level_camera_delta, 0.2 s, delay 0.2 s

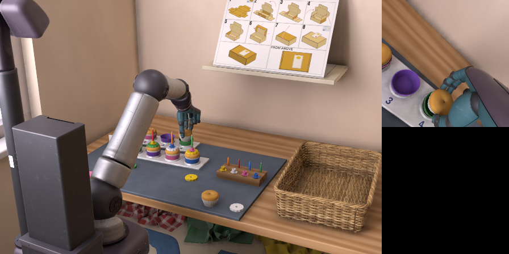R -34 757 1869, 0 100 0, 33 0 95, 46, tips 15 14 125, 24 75 126, 6 75 125, -10 41 64, -22 39 58. Camera 830, -1 37 93, 100 2 0

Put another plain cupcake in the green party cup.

R500518500500500500498t500502500i500499500m500499500r500500499l500500500
